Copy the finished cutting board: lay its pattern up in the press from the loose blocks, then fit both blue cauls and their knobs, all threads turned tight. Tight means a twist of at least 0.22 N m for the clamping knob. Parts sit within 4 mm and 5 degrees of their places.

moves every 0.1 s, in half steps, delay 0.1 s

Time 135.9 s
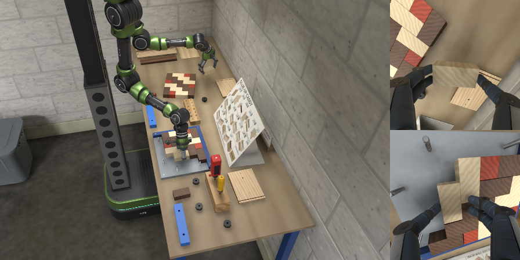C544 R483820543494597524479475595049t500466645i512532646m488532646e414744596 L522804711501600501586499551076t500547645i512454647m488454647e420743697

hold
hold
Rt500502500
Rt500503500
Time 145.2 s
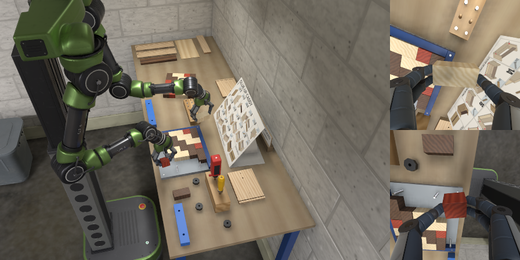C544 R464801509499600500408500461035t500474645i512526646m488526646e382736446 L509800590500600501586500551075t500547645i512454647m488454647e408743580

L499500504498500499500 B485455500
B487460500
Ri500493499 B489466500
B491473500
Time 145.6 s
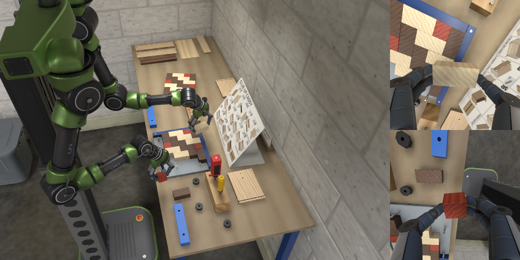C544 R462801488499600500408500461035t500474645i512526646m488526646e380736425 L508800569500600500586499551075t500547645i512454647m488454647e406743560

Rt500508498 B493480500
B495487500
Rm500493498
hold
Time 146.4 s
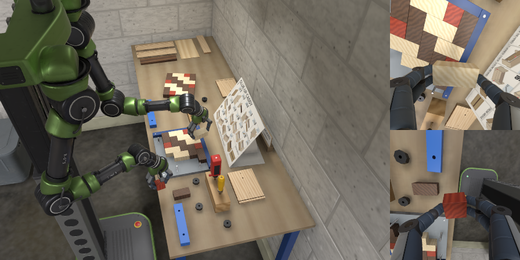C544 R461801479499600500408499461035t500474645i512526646m488526646e379736415 L506801560500600500586500551075t500547645i512454647m488454647e405743550

L486514479500506500500
L473530460500512500500
L454542432500522500500
L442538410500528500500
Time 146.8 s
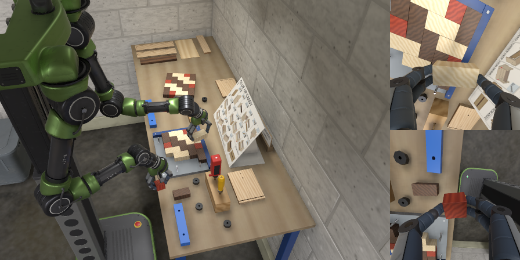C544 R460801478499600500408500461035t500474645i512526646m488526646e379736415 L505803556500600500588500548075t500547645i512454647m488454647e403744549

L430526392500534500500
L430514390500534500500
L443516411500528500500
L462524441497518500500
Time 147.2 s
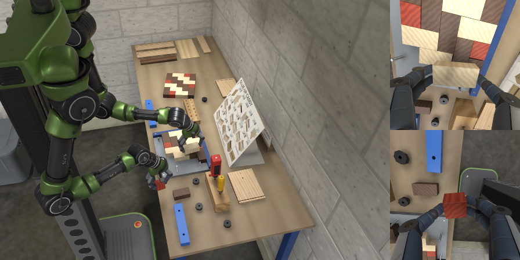C544 R460801478499600500408500461035t500474645i512526646m488526646e379736415 L494808539500600501595500530075t500547645i512454647m488454647e392745548

L481520472
L490512490
L497502497
L497500500500500500500
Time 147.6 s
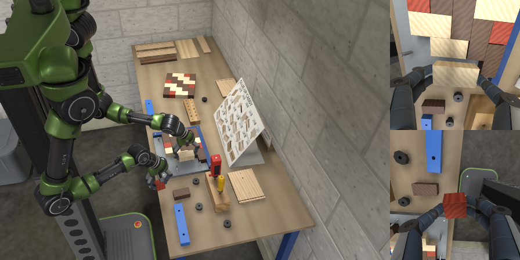C544 R460801478499600500408500461035t500474645i512526646m488526646e379736415 L489812531500600500597500523075t500547645i512454647m488454647e389745549

hold
hold
L497520500501502498500
L497540503
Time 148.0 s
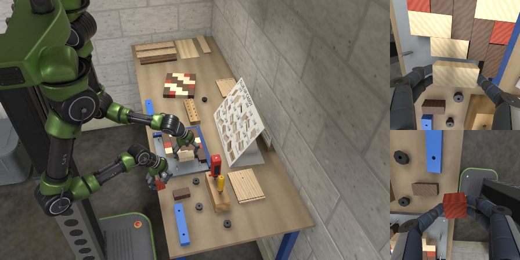C544 R460801478499600500408500461035t500474645i512526646m488526646e379736415 L489812531500600500597500523075t500547645i512454647m488454647e389745549

L496552505
L496546505
L497532503
L497520500t500494500i500505500m500505500
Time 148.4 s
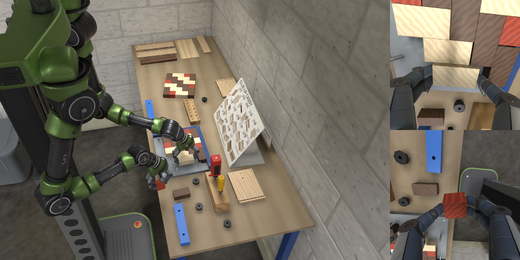C544 R460801478499600500408500461035t500474645i512526646m488526646e379736415 L488821532500600501598500522075t500547645i512454647m488454647e389745548

Lt500498500i500502500m500502500
L497500500503500497500t500501500i500499500m500499500
L498486499505500484500t500502500i500498500m500498500
L500480500507500472500t500503500i500496500m500496500
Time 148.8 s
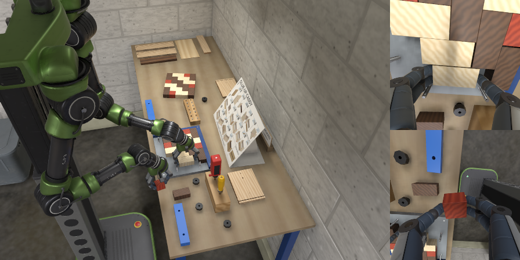C544 R460801478499600500408500461035t500474645i512526646m488526646e379736415 L488822532502600501598498522078t500548645i512453647m488453647e390745548

L510482503506500474500t500504500i500495500m500495500
L524490509t500505500i500495500m500495500
L531496512
L531498512t500502500
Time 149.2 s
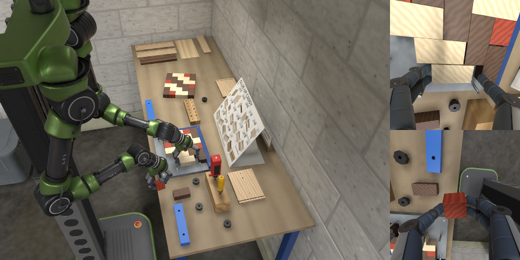C544 R460801478500600500408500461035t500474645i512526646m488526646e379736415 L491820533515599504596485522088t500553645i512448647m488448647e385745549

L525500510
L521500506
L512498504
L503498503
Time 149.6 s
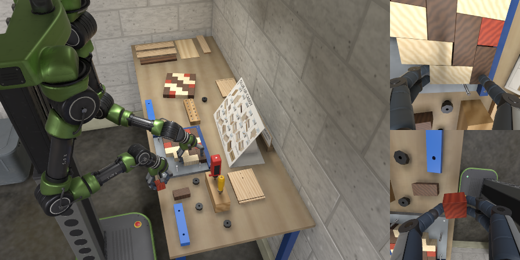C544 R461801478499600500408500461035t500474645i512526646m488526646e379736415 L496820534514599504596485522091t500554645i512446646m488446647e390745548

hold
Li500503500m500503500
Li500504500m500504500
hold
Lm500505500
Li500504500
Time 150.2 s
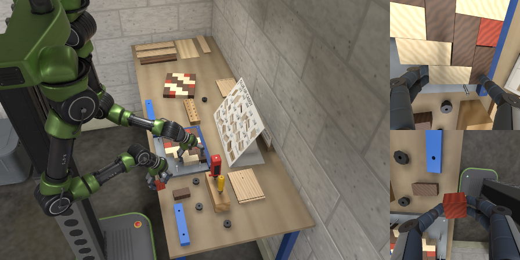C544 R460801478499600500408500461035t500474645i512526646m488526646e379736415 L496820535514599504596485522091t500554645i512446646m488446646e390745548

Li500505501m500505501
R499500502 L498498499m500505501
R501502506 L484494495i500505501
R502504510 L469488491
R503508518502502501500 L469468493m500504500
R502510522504502501500 L480452502500494500500i500499500m500499500
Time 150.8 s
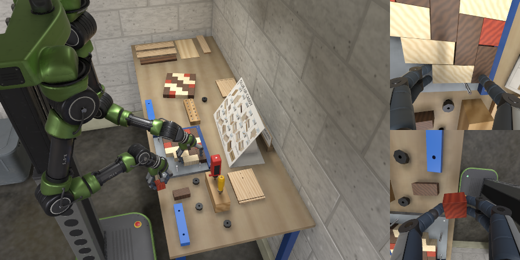C544 R461801479499600500408500461035t500474645i512526646m488526646e380736416 L494819534515599504596485522087t500554645i512449647m488449647e388745549

R505514529504504501500 L492454529497466503500
R507516536506504502500 L495470557497436507500t500503500i500494499m500494499
R514520553507506503500 L496486579495412509500
R519522569510508503500 L495494589495402509500t500503500i500496500m500496500
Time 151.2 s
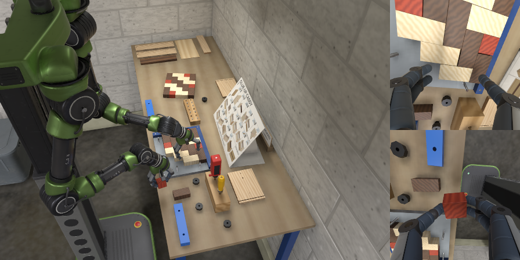C544 R462804484499600503407500463035t500474645i512526646m488526646e384738417 L491812538512599505591487538089t500554645i512448647m488448647e386745549

R522522587512510504500 L494492593494398508500i500498500
R523518598513510503500 L493486595492398507500
R526510608515510504500t500509497i500492497m500492498 L493468592491400505500
R527504614516512505500t500510497i500491497m500491498 L492452586491406505500
